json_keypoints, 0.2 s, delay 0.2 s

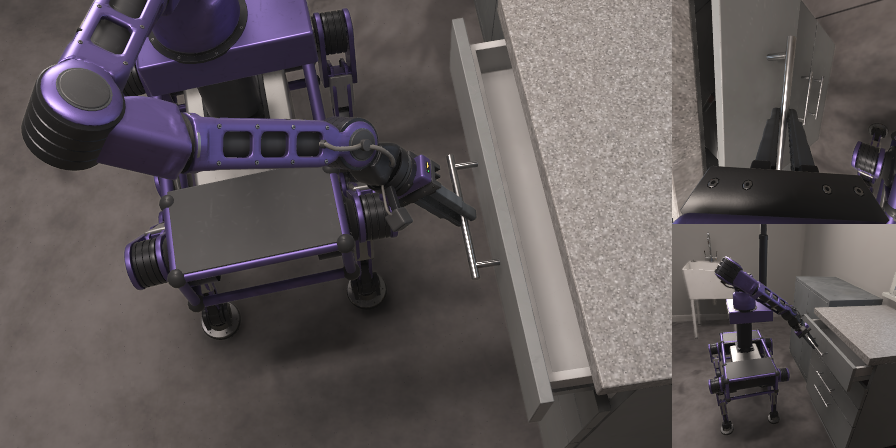R 383 329 761, 23 61 -76, -4 -77 -63, 12. Camera 870 159 1921, -41 -1 -91, 18 98 -9
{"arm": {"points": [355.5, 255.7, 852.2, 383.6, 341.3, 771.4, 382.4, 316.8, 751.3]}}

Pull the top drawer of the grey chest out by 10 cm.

{"arm": {"points": [355.0, 254.8, 852.3, 383.5, 349.2, 778.7, 381.6, 307.1, 744.1]}}
